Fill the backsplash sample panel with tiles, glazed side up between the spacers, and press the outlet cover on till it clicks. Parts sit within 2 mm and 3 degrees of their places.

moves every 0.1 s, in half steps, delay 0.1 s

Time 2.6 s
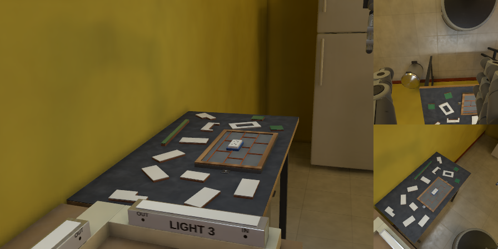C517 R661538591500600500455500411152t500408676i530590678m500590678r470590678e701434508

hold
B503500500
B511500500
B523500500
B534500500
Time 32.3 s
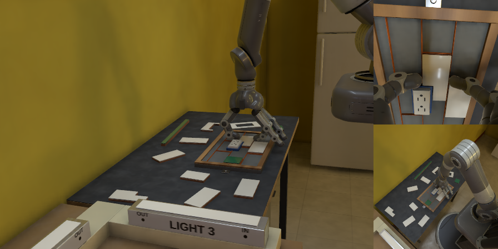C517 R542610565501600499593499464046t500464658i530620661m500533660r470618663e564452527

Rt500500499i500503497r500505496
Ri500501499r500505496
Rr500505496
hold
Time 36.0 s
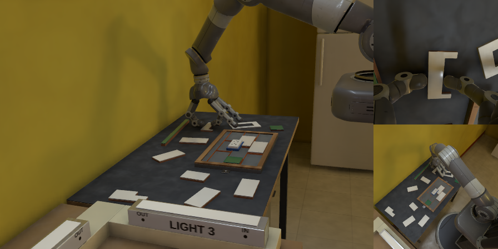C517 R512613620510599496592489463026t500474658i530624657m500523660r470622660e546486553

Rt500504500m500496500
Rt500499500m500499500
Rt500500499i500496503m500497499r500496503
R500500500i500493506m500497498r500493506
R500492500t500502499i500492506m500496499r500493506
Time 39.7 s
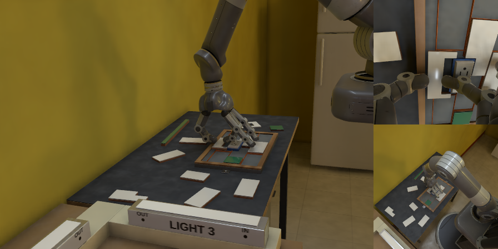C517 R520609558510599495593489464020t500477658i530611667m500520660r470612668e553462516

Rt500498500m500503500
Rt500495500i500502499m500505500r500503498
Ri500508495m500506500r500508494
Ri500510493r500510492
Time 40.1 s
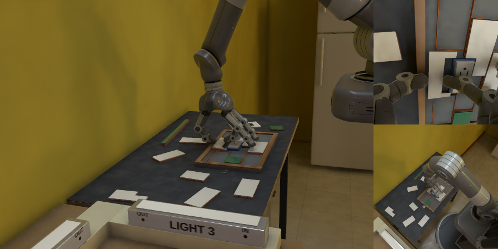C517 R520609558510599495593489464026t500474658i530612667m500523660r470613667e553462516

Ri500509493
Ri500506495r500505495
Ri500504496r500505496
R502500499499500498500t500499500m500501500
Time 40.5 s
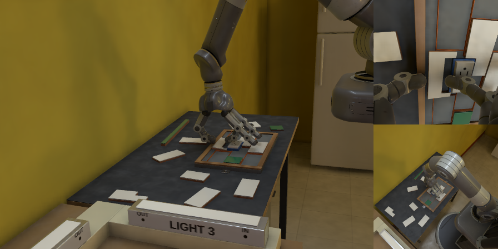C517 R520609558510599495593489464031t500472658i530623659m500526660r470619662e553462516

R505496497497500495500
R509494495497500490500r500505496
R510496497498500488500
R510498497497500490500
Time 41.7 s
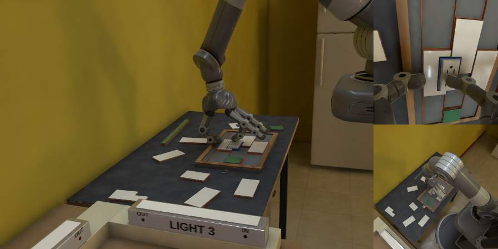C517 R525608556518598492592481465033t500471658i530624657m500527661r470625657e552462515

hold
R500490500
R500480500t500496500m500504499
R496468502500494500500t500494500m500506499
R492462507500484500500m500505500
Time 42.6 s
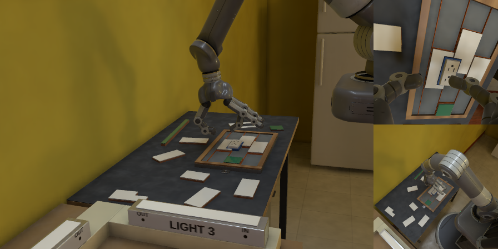C517 R521600560517599498598483486044t500466658i530624657m500532660r470625657e556458516

R457500537499424510500
R457500537499424510500
R458498536498424508500
R458500536495424507500
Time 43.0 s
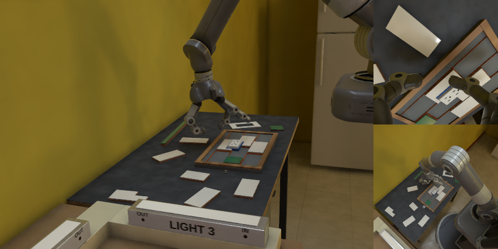C517 R512601567510599504590489542044t500465658i530624657m500532660r470625657e556458523

R458508539493424508500
R458516539493426508500
R463518532494436506500
R472516524495450503500
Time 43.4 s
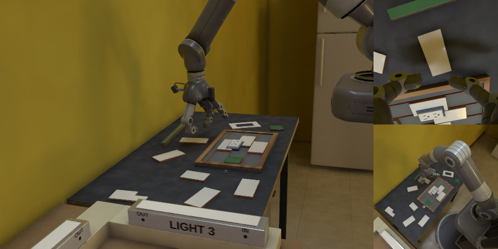C517 R502602576503600504552495585044t500465658i530624657m500532660r470625657e557461535

R484512516496468502500
R491508509499484503500
R496504502499494503500
hold
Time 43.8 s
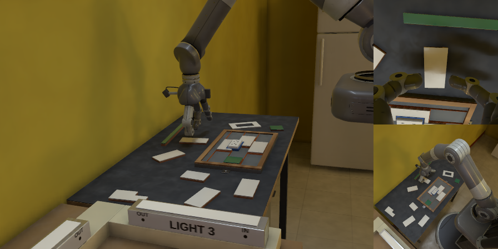C517 R498605580501600502526498596044t500465658i530624657m500532660r470625657e556465542

R500500500
R500500500500500500500
R500504500
R502518499
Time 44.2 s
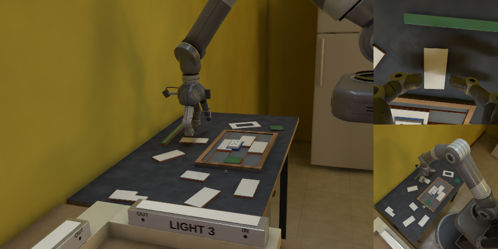C517 R498605580500600501526499597044t500465658i530624657m500532660r470625657e556465543

R502534499
R502534499
R500522500
R500512500
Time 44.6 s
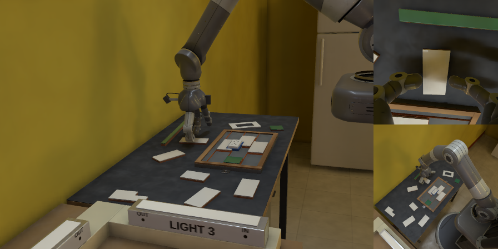C517 R498611579501600501526499597044t500465658i530624657m500532660r470625657e554468544

R502508499
R500504500
hold
Rt500506500m500496500
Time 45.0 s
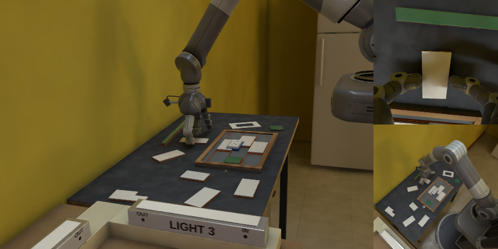C517 R498613579500600501526499597044t500465658i530624657m500532660r470625657e553469544

Rt500507500m500495500
Rm500495500
Rt500501500m500499500
Rt500501499i500496503m500496498r500496503
Ri500494505r500494505
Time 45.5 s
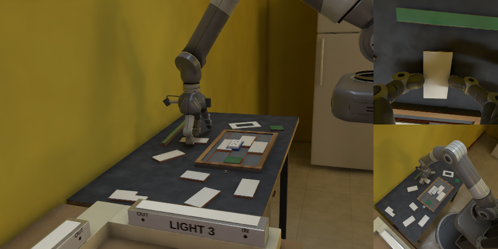C517 R498613579500600501526499597039t500469659i530624657m500531661r470625657e553469544

R500500500t500502499i500494505r500493506
R500492500i500495504r500493506
R500484500i500494505r500493505
R502486499i500494505r500496503
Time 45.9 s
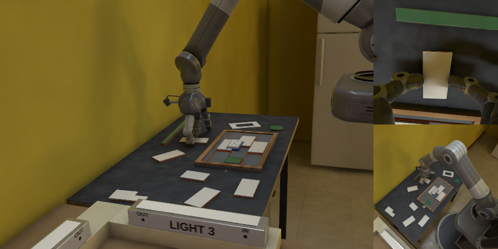C517 R498612579500600501526499597039t500468658i530618662m500531660r470618663e553469544

hold
Ri500496503r500497502
hold
R499496498500498500500
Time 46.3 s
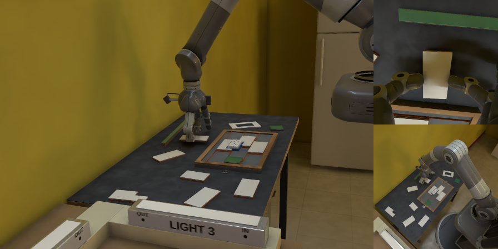C517 R498611579500600501526499597039t500468658i530612667m500531660r470613666e554468544

R502480492500492500500
R507462483500484500500
R515454465500468500500
R523460446500452500500e537454489
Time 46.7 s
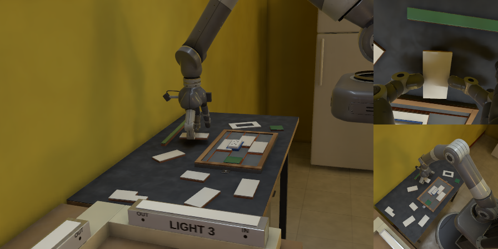C517 R499607578500600501520499598039t500468658i530611668m500531660r470611668e556464543

R529476427500436500500e537458489
R535492415499422498500
R537500409499418498500
R536500407499418498500
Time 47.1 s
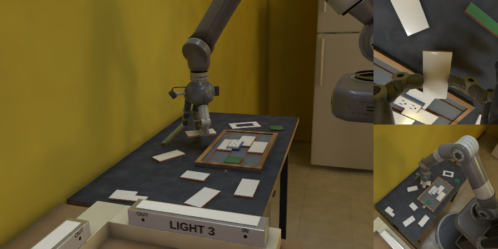C517 R505601562499600501473498596039t500468658i530611668m500531660r470611668e564455539

R537506409499418498500
R536512412499422498500
R531516424500434500500
R525514441500448500500
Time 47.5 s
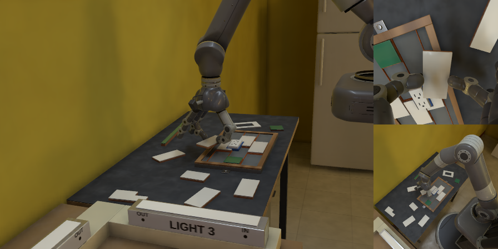C517 R513603542499600501421498562039t500468658i530611668m500531660r470611668e568451535

R516512462499466498500
R509508479499482498500
R504504491497492499500
hold
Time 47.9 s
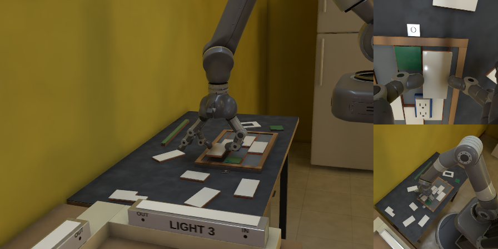C517 R517605533499600501407499537039t500468658i530611668m500531660r470611668e567451533

hold
hold
R500508500
R500516500502502499500
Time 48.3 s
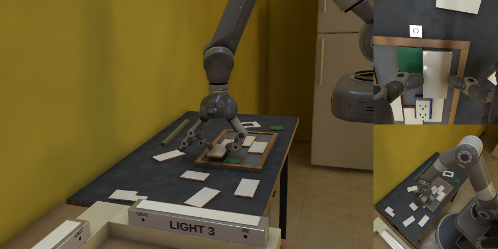C517 R517605533499600500406499535039t500468658i530611668m500531660r470611668e567451534

R500516500
R499512498
R502508499
R500506500t500502499m500497499
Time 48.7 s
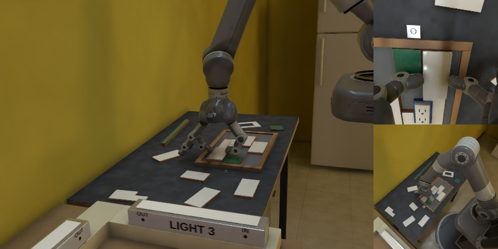C517 R517609532499600501407499536039t500468658i530611668m500531660r470611668e565453533

R500502500t500501500m500499500
Rt500499500m500501500
Rt500497500m500502500
Rm500503500
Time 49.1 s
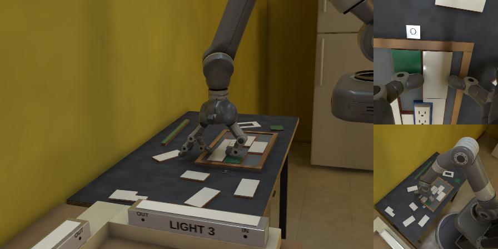C517 R517609532499600501407499536040t500468658i530611668m500531661r470611668e564453533

hold
hold
hold
Rt500499500i500506496r500506496
Ri500510493r500510493
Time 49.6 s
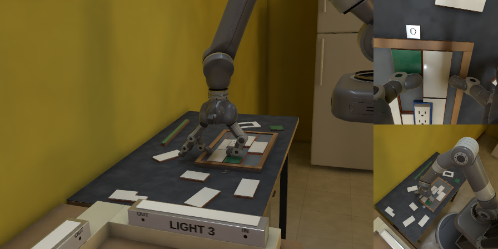C517 R517609532499600501407499536045t500465658i530611668m500534661r470611668e564453533

Ri500510492r500511492
Rr500508493
Ri500505496
Rr500504496
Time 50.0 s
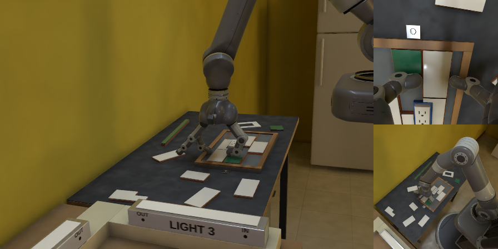C517 R517609532499600501407499536046t500465658i530619662m500534661r470621660e564453533

R500492500i500505496r500503497
R500482500500498500500
R494468494500494500500
R484460484500488500500r500503497
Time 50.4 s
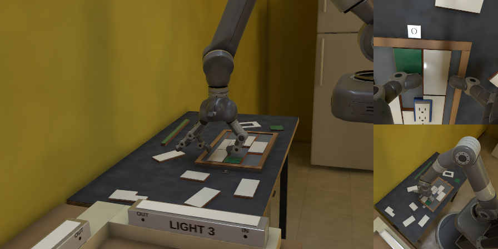C517 R517607532499600501406499535046t500465658i530623658m500534661r470619662e565452533

R465468469500476500500i500502498
R448482455500462500500r500503497
R429492441500448500500r500503497
R418498429500440500500i500503497r500503497
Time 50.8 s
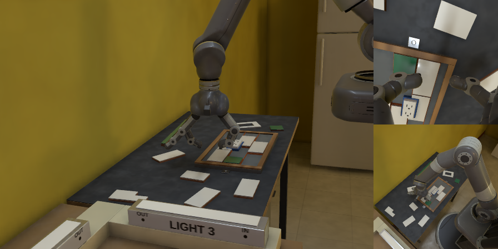C517 R507601525499600501401499513046t500465658i530622659m500534661r470617663e567451532

R413500425500436500500
R413500425500436500500r500505496
R413500425498436501500e451550495
R413500425498436501500e451556493
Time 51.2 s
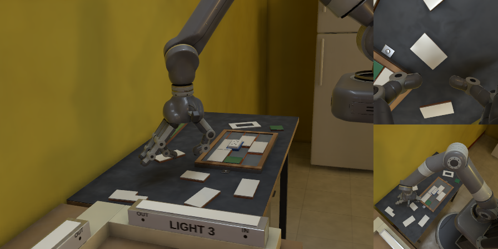C517 R488600508499600500407500464046t500465658i530622659m500534661r470617664e556459529

R413500425499436503500r500505496e450558484
R413500425499436503500r500504496
R413506425499438503500
R416512425499438503500r500504496
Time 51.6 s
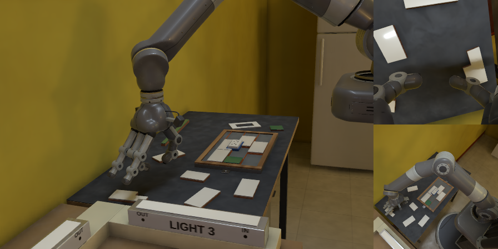C517 R469601491499600499435499424046t500465658i530622659m500534661r470621660e545473526

R429518436501446502500
R444518451501460502500
R463514470499474503500
R480510484499484503500
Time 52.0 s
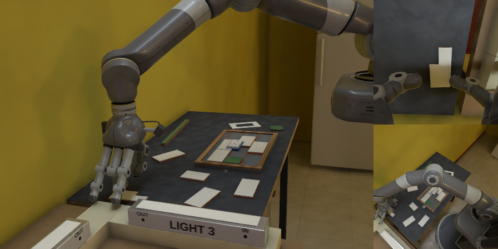C517 R455604478500600499466499406046t500465658i530622659m500534661r470621660e535489517

R493506495
hold
Rr500505496
hold
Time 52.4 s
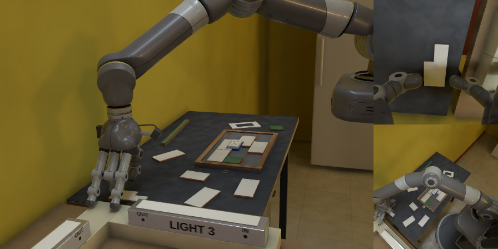C517 R453605477499600499471499404046t500465658i530622659m500534661r470621660e534493515

R500502500r500503497
R500518500
R503532501499500498500
R503532501i500502498
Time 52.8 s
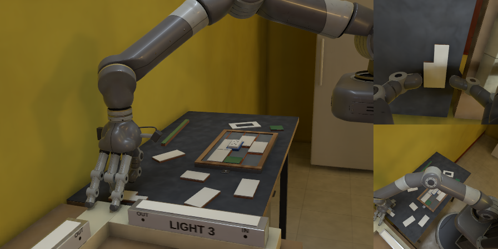C517 R453607477499600498471498404046t500465658i530624657m500534661r470625656e534494515

R503532501i500498502r500499501
R502530499i500498502
R503526496t500502500i500498502m500495500
Rt500503500i500497503
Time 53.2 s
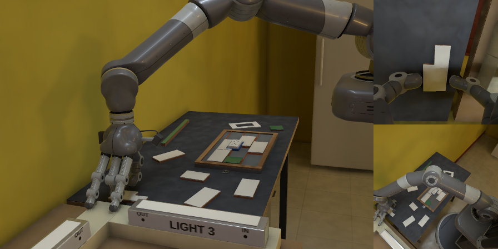C517 R453610477498600493471493405046t500465658i530628654m500534661r470629653e533495519

R504520498t500504500m500494500
Rt500506500m500494500
Rm500494500
Rt500504500m500494500
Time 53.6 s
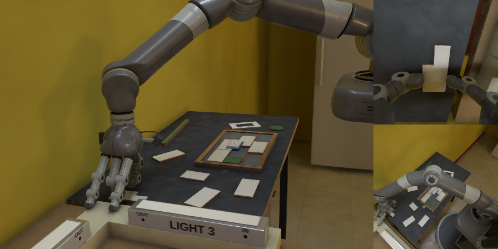C517 R453611477497600492471492405034t500469658i530629653m500526661r470629653e533496519

Rt500503500m500494500
Rt500503500m500494500
Rt500504499m500494499
Rt500504499m500494499
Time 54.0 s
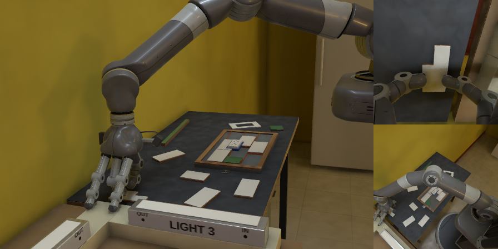C517 R453611477497600492471492405023t500473658i530629653m500519661r470629653e533495519

Rt500504500m500495500
Rt500504500m500495500
Rt500504500m500495500
Rt500505500m500495500
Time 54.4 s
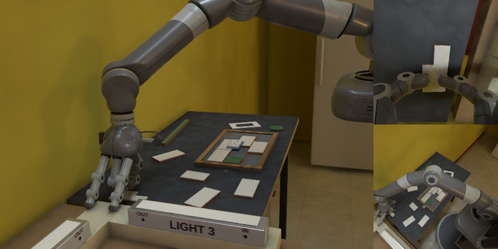C517 R453611477497600492471492405013t500477658i530629653m500513660r470629653e533495519

Rt500505500m500495500
Rt500505500m500496500
Rt500505499m500497500
Rt500505499
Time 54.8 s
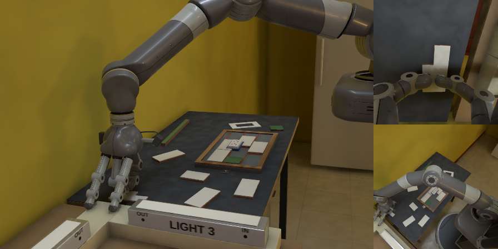C517 R453611477497600492471492405003t500482659i530629653m500508660r470629653e533495519

Rt500505499
R504510498t500505500
R504502498t500505500
R504502498t500502500
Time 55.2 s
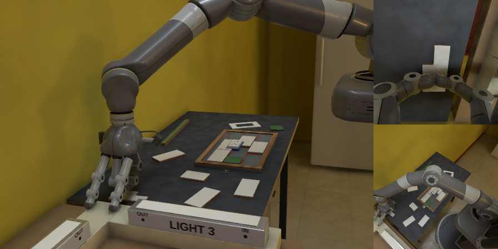C517 R453610477498600493471493405000t500487658i530629653m500507661r470629653e533495519

Rt500501499i500495505m500496498r500493506
Rt500501498i500492507r500493507
Ri500491508
R504506500i500491508r500493506
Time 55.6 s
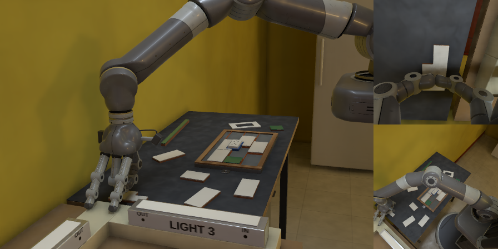C517 R453609477498600495471495405000t500487658i530627655m500507660r470627654e533495517

R503488501i500493506r500493507
R504468503508500498500i500495505r500495505
R504460503506506499500t500496500m500504499
R504462503504516498500t500486501i500502499m500517500r500501499
